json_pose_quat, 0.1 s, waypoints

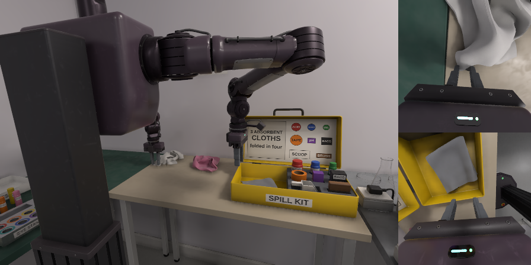R 347 -344 146, 0 0 -100, -98 17 0, 40. L 593 158 21, 0 0 -100, 0 -100 0, 25. Base. Camera -461 -422 450, 94 27 -22, 27 -96 -5
{"right": {"position": [0.347, -0.344, 0.146], "rotation": [0.001, 0.643, -0.766, 0.001], "gripper": 0.040}, "left": {"position": [0.593, 0.158, 0.021], "rotation": [0.000, -1.000, 0.000, 0.000], "gripper": 0.025}, "base": [0.000, 0.000, 0.000]}

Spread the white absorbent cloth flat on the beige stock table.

{"right": {"position": [0.348, -0.344, 0.146]}, "left": {"position": [0.593, 0.158, 0.019]}}
